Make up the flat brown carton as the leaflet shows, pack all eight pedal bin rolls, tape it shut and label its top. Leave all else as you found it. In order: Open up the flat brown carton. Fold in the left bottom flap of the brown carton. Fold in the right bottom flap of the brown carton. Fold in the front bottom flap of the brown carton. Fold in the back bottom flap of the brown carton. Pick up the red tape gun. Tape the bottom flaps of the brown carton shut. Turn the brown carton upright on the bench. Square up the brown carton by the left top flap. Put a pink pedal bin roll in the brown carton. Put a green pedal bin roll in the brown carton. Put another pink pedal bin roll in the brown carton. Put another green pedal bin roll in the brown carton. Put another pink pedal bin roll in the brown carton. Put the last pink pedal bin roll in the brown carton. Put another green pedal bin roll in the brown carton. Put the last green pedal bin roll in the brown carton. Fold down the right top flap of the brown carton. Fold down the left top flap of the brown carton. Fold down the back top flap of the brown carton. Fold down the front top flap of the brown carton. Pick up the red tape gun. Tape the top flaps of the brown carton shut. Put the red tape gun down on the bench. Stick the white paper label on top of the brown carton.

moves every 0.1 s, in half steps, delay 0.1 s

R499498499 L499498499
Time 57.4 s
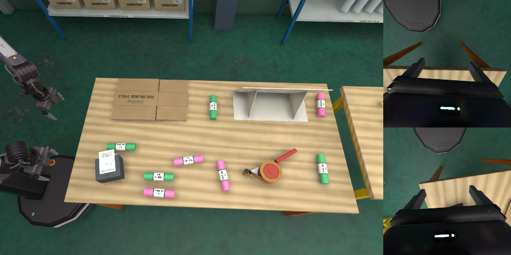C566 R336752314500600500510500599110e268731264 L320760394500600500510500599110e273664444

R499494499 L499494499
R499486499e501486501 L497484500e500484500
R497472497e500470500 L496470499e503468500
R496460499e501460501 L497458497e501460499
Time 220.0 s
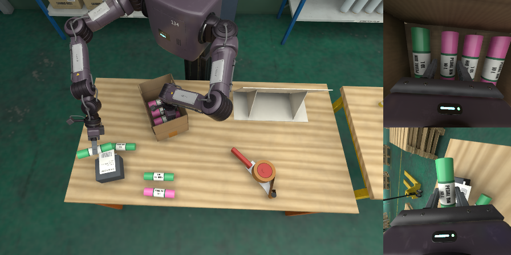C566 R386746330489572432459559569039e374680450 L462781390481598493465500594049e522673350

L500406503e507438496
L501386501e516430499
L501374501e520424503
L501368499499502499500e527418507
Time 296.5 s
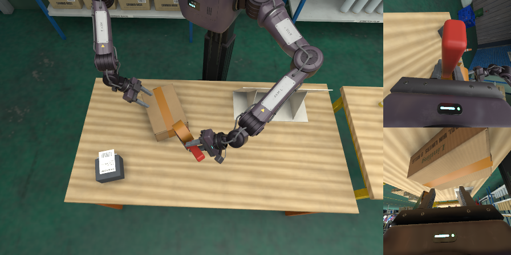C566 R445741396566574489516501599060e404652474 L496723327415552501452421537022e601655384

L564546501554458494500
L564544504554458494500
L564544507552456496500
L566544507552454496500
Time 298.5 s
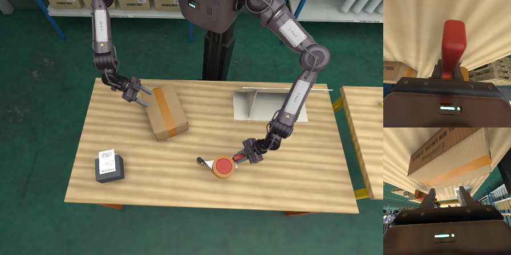C566 R445740395566574489516500599060e404652474 L553770327440579485525501403022e613664395

L500492503497500503500
R500498506 L500492506
L500492506
hold
R500498503
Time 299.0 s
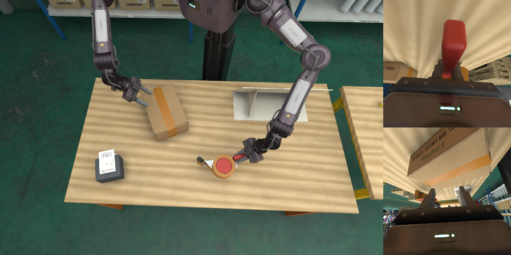C566 R445740396566574489516500599060e404652474 L553769328440579485525500403022e614663395

hold
B500501503
B502506515
B505514532
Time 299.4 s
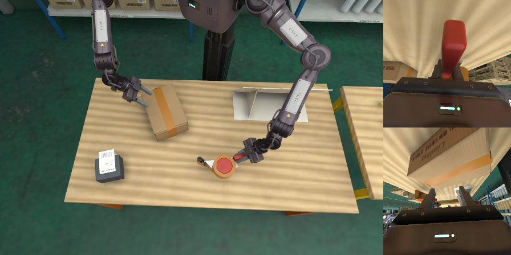C566 R446740395566574490515500599060e405652473 L554769328440579484526500403022e614663395

B507521548
B507526557
B507527559
B507524553
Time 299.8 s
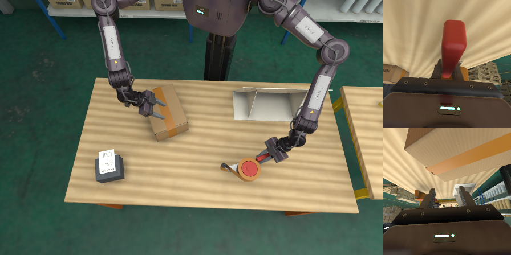C566 R469740376567574500500500600060e414652451 L587770326444579475540500408022e632663401

B505518542
B503510525
hold
hold
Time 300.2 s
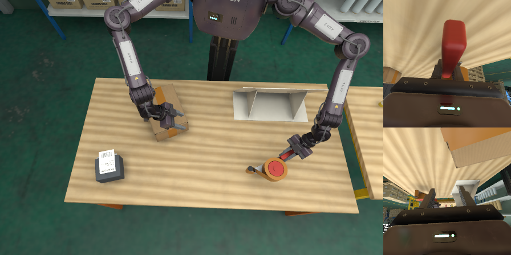C566 R488740365566575508489500599060e427652430 L611770329446578469550501413022e650663410

hold
hold
hold
hold
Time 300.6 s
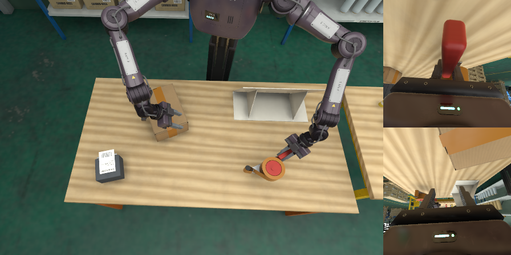C566 R486740366567574507489500599060e426652430 L608769329446579470549500413022e649663409

hold
hold
hold
L497494503
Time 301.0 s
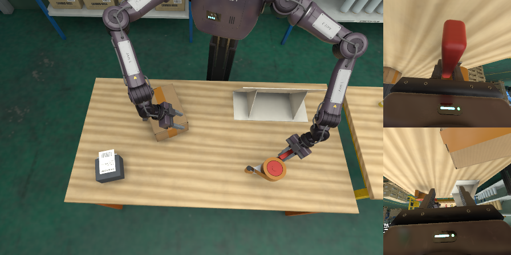C566 R487740365567574507489500599060e427652430 L609769329446579470550500413022e649663410

R500498503 L500502503
L500520503
L500538503
L500548503
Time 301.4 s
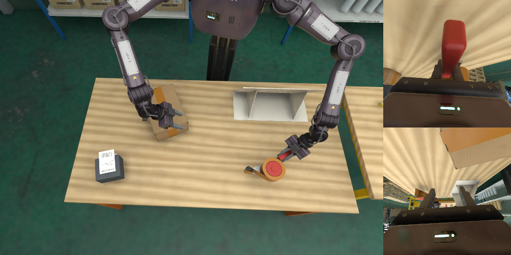C566 R487740365567574507489500599060e427652430 L609773329446579470550500413022e648665409

L499548504
L499540504
L500526503
L500508503
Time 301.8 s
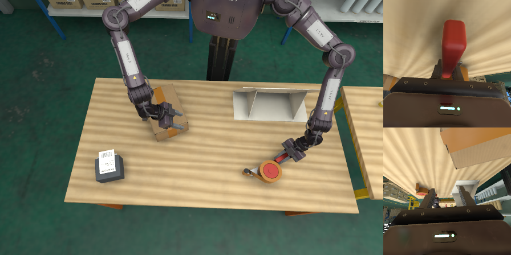C566 R487740365567574507489500599060e427652430 L609784329446579470550500413022e643672406

L499500504
hold
hold
L499502504500500497540
L499502504500500497540
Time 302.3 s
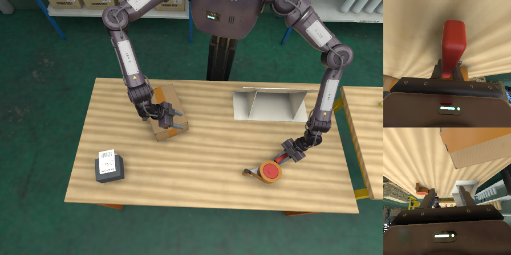C566 R487740366567574507489500599060e427652430 L609784329446578469550500413022e642673406

L499502504500500500540
L499502504500500500540
L497500503499500499540
L499496501499500499531
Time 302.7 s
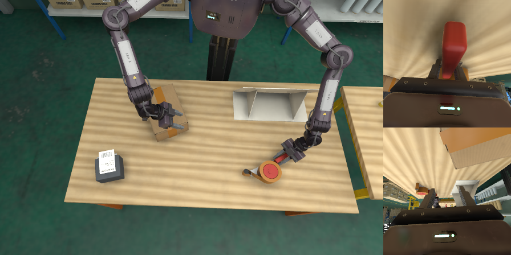C566 R487740366567574507489500599060e427652430 L609785329446579470550501413039e642674405

hold
hold
L506486506500500500465
L520456514
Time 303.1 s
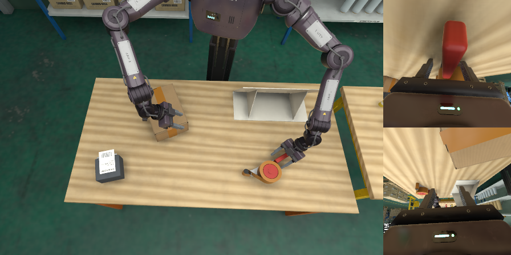C566 R487740366567574507489500599060e427652430 L609785329447579469550500413070e642673406

L523426523503496503500
L499406527507486510500
L460402526514478517500
L415418517520472523500
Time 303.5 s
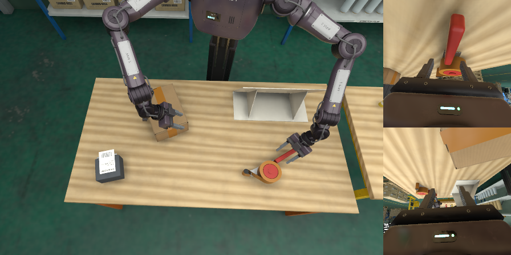C566 R487740365567574507489500599060e427652430 L611771332446578469554504416059e651663412

L383438510523468525500
L369456510523466525500
L366466510524466527500
L366470513526468528500e483522477
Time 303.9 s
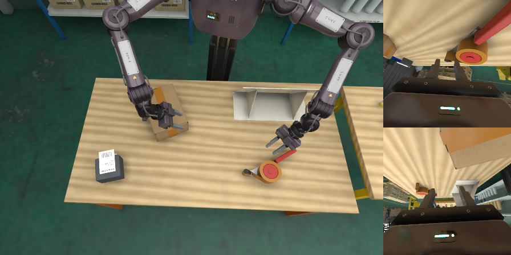C566 R486740365567574507489500599060e427652430 L588756335440573467570527434035e653658415

L366472513526468528500e476528470
L364472512524468527500e472536469
L366476513526470528500
L366474510527470530500
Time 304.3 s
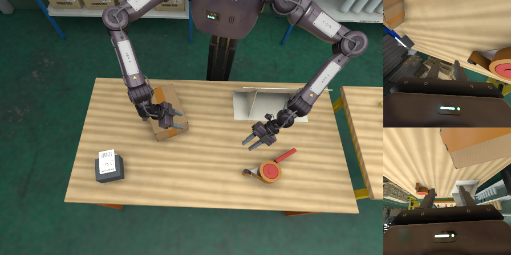C566 R487740366567574507489500599060e427652430 L558750338434567465575553461035e649664410

L366474513527472530500
L366474513527472530500
L367478512528472528500e433556465
L366482513528474528500e424556466
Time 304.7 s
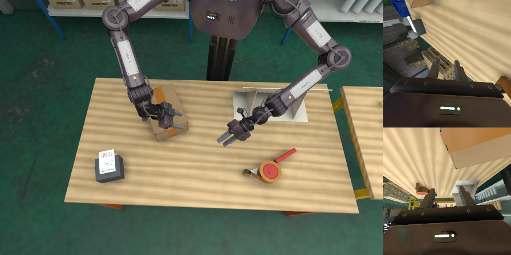C566 R487740365567574507489500599060e427652430 L528745340428558463565575490035e639676403

L373484512527476527500e419558473
L394490510524480524500e426552483
L425494507517486517500e442536490
L465496507
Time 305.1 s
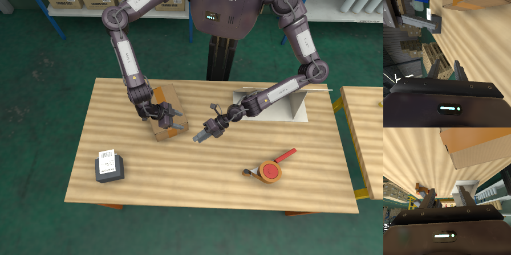C566 R486740366567574507489500599060e427652430 L500742342424551461548586518035e622688398

hold
hold
hold
L501500501
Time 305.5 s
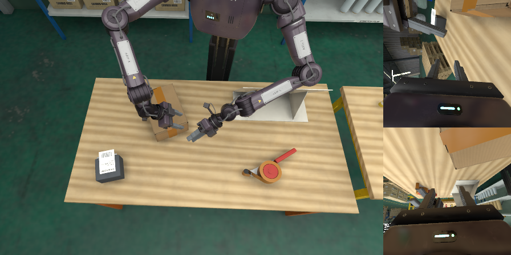C566 R486740366567574507489500599060e427652430 L496742342423550461545586523035e619690397

L501500501501500501500
B503496496
B510486488
B518475479
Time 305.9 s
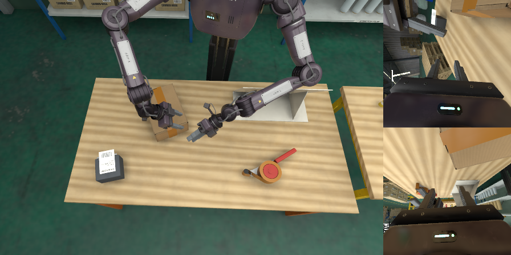C566 R486740366567574507489500599060e426652430 L495742342422550461544587523035e618690397

B525465470
B530457463
L493500501499500499500 B533453460
B534452459
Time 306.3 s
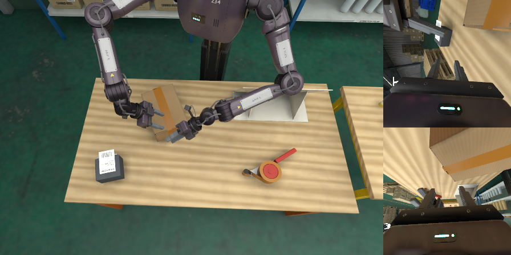C566 R458740365567574501498500600060e405652435 L466742341419550468546587519035e592691385

B533453460
B529458464
L504496504 B524465470
B518474477
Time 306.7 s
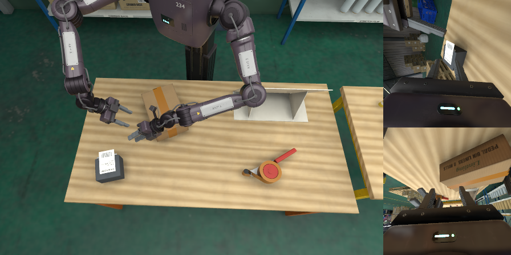C566 R419740369567574493510500599060e375652445 L424742344416550478549586513035e557690372

B511484486
hold
hold
hold
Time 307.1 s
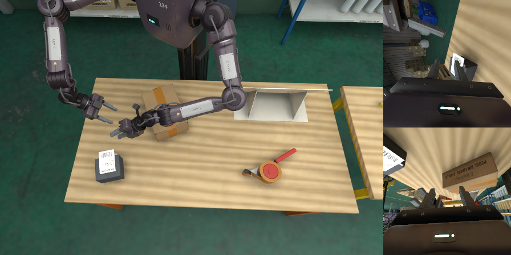C566 R404740373567574489515500599060e364652451 L408742348416550482549586510035e543690369

hold
hold
hold
hold
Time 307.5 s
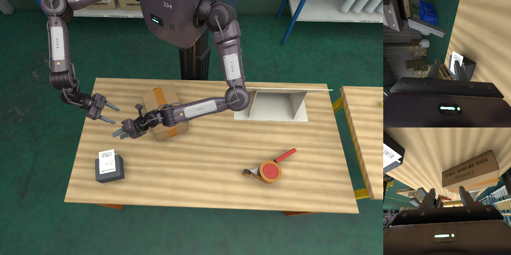C566 R407740372566574490515500599060e365652450 L410742347415550482549587510035e543690369

hold
hold
hold
L501528501
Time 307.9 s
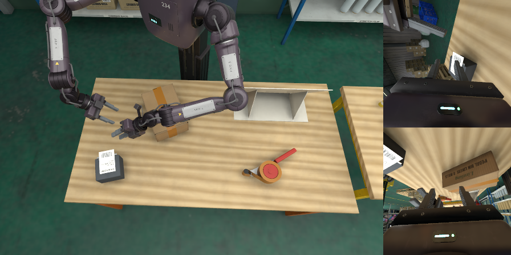C566 R406740372566574490515500599060e365652450 L409742347415550482549587510035e542690369

L500558503
L500568503
L501560504
L503534503
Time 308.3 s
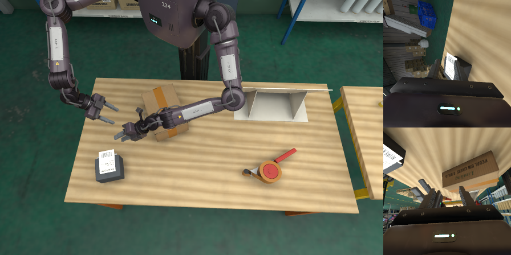C566 R406740372566574490515500599060e365652450 L409752347415550482549586510035e540694371

L503510503
hold
hold
hold
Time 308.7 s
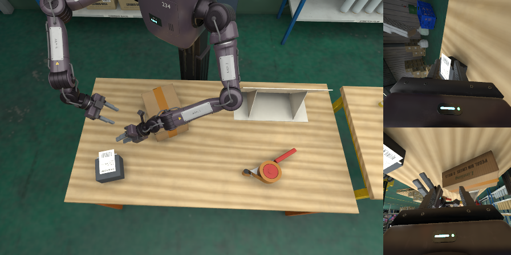C566 R406740372566574490515500599060e365652450 L409757348415550482549587510035e539696372

hold
L503498500
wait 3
L479516499e466506497
L453534496e436514502
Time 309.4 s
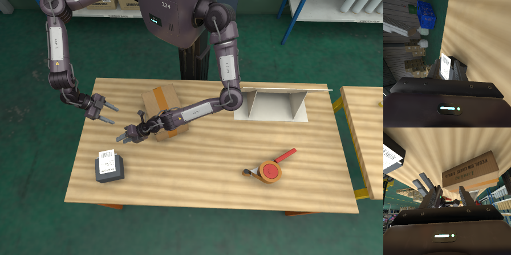C566 R406740372566574490515500599060e365652450 L409757347415550482549587510035e539696372

L436544496
L438546492
L458534478
L483518463
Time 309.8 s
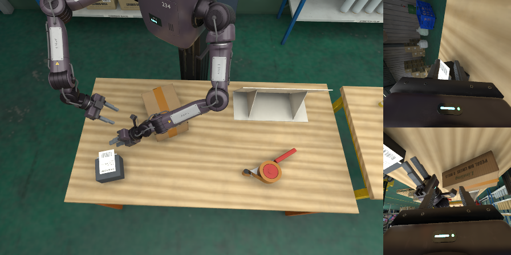C566 R406740372566574490515500599060e365652450 L397766346415550482549587510035e524700374

L498506462
L504502470500500500465
L504500484
L501496496
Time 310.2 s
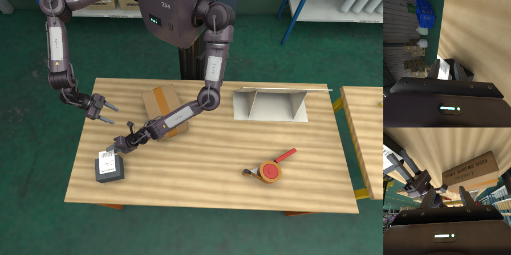C566 R406740372566574490515500599060e365652450 L394770338415550482549587510035e517699375

hold
hold
hold
hold
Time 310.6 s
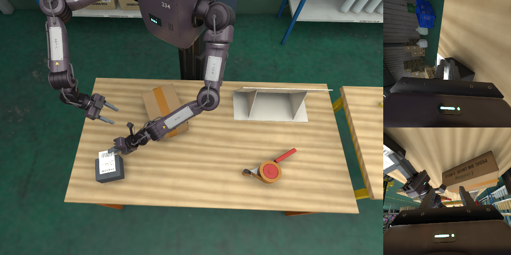C566 R406740372566574490515500599060e365652450 L394769337415550482549587510007e517699374

hold
R497498500501498501460 L504508501
R480484503500492508500 L503494506
R462468504500486517500 L503476511
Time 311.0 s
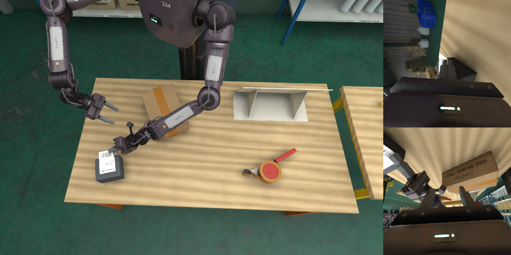C566 R406740372566575490514500599060e365652449 L394768337415549482548587509000e517699374

R456460507501484521500 L500452517e518486484
R460462509503484520500 L500436523e520482480
R476476507503490511500 L501412518e524478479
L499394516e525472477
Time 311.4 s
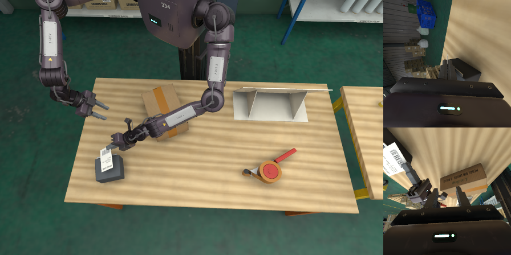C566 R396732373556583498503500600037e367642446 L394759340415550482549587510000e522696371

R500500503 L497384508e520468474
L499382504e514466475
L500382503e508464475
L501388504e503466477
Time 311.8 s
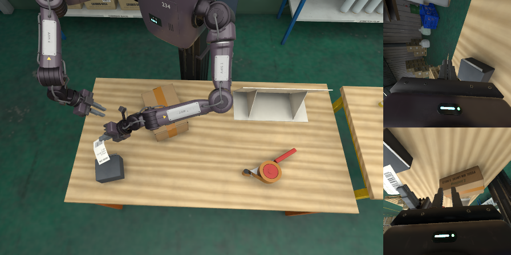C566 R395731373555584499502500600020e368640445 L393734342415550482549587510000e528690366

L503408503e499472482
L501436501e496480487
L501468501
hold
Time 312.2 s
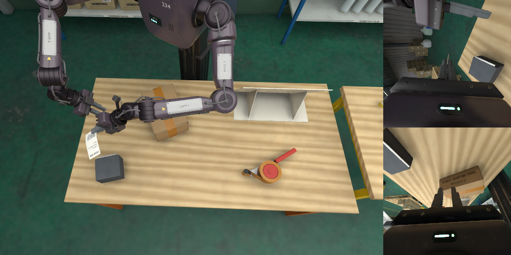C566 R395731373555584499502500600020e368640445 L394714342415550482549586510000e529683362

hold
hold
hold
hold
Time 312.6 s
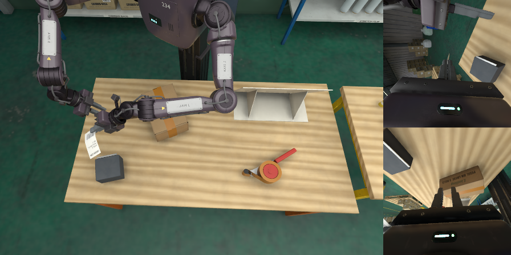C566 R395731373555584499502500600020e368640445 L394713342415550482549587510000e529683361

R504500501
hold
R503498503
hold
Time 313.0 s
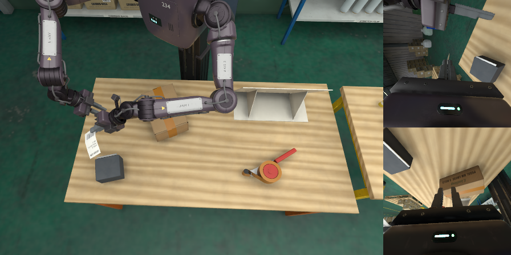C566 R395732373555584499502500600020e368641445 L394713342415550482549587510000e529683361

hold
B497501502
B488505508
L504498504 B476510517
B463515526
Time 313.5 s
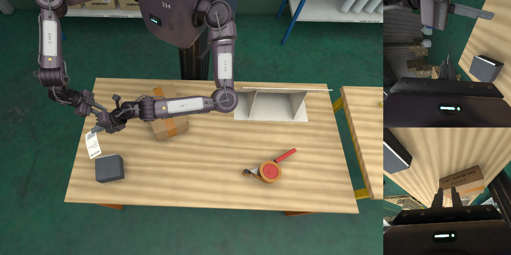C566 R397732373555583500501499600020e370640445 L396714342416551481549586511000e532683363

B454519533
B447522538
B445522540
B445521539
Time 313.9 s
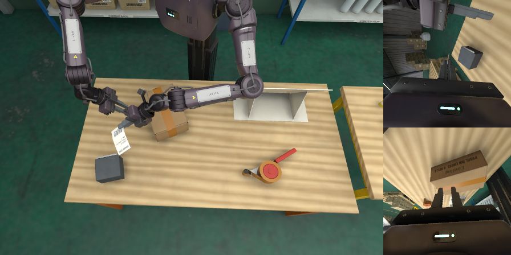C566 R426731378554584505491500600020e389640447 L427713347418550473548587515000e560683381

B449520536
B456518531
B465514525
B476510518
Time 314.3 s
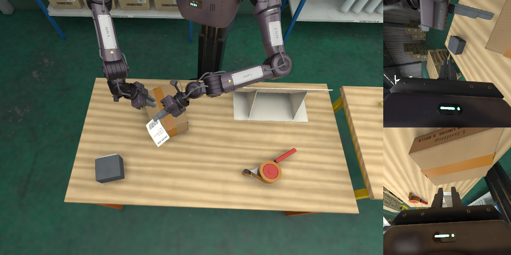C566 R456731387553584511480500598020e413641450 L461713356421550464545587521000e588683404

B489505509
hold
hold
hold
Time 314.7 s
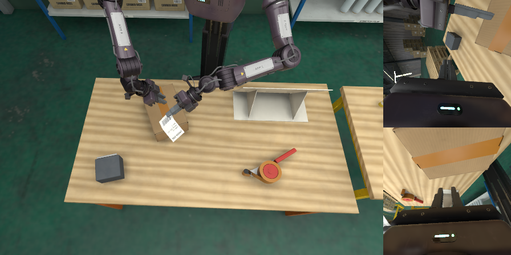C566 R465731389553584513477500597020e420641452 L471713359422550461545587522000e596683412

hold
hold
R506496508499500501500
hold
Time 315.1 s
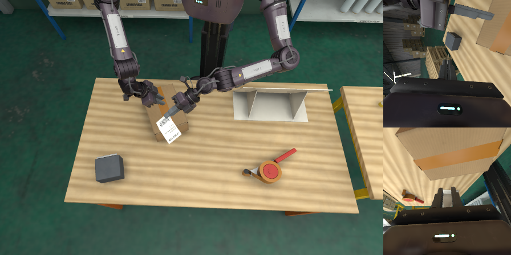C566 R464731389553584513477500597020e419640452 L470713359423550461545587522000e596683411

hold
R499500499
R500498503
R503478506 L501508527
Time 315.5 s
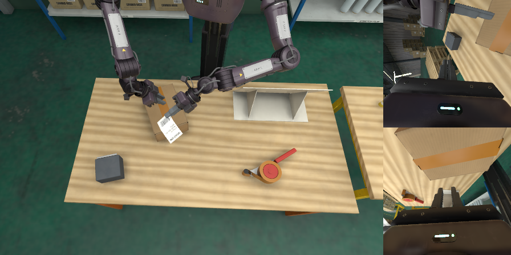C566 R464732389553584513477500597020e419641452 L470714358423550461545586522000e596683411

R503452506 L502524558500502500500
R501426504 L500538585500504500500
R501408504 L499548603500506500500e518528527
R501412501 L498556613500506500500e517528528
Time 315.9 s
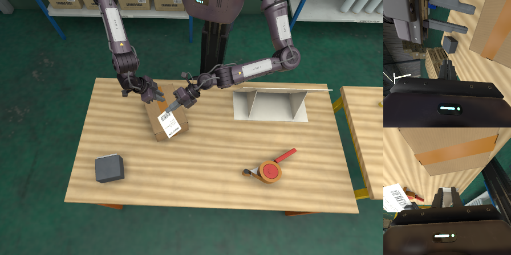C566 R464722389553584513477500597020e418636454 L470719370422550463545586522000e599687415

R500430503 L498556616499506501500e514530531
R501476501 L498556616499506501500e510532532
R501528501 L498556613500506500500e506534534
R503570503 L497550602500506500500e500530531
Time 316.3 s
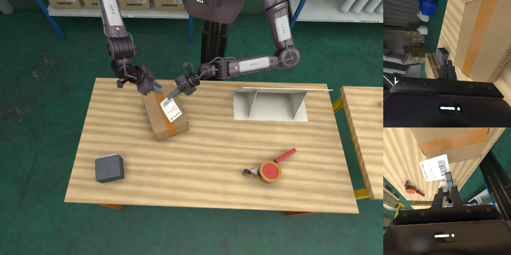C566 R464708389553584512477500597020e418629456 L470731395420550466546587519000e603693422

R503590500 L499540583500504500500e497524525
R504586501 L499524552
R503570503 L500508520500502500500
R501542501
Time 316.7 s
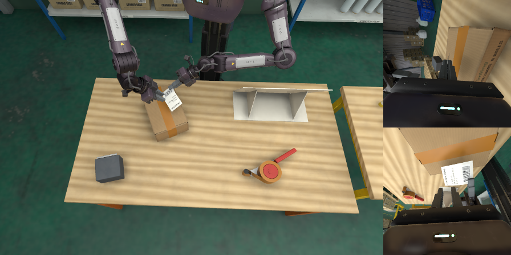C566 R465726389553584513476499597020e419638453 L469740413419550469547587518000e603699428

R501516501
hold
hold
L501524501
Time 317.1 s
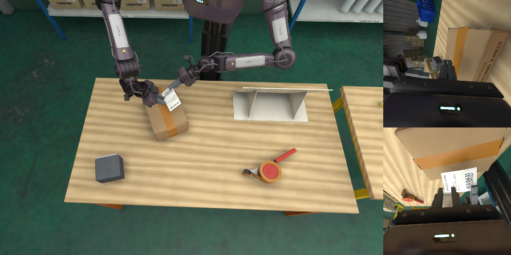C566 R465732389553584513477500597020e420641452 L469740413419550469547586518000e603699428

R504502504 L501548501500502500500
R520528508 L501552501
R534556514 L501546501
R541566515 L501538501e490506501
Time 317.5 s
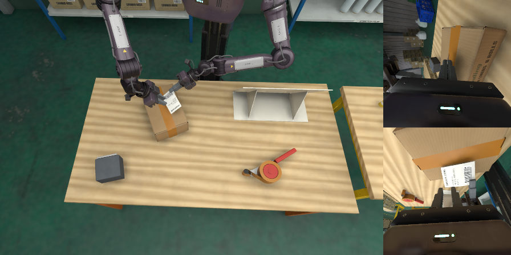C566 R466734390553584513477500597020e420643452 L469749413419550470547586517000e602701430

R540566517 L501530501
R534560514499502499500 L501526501
R525552511 L501524504
R513542507 L500512503
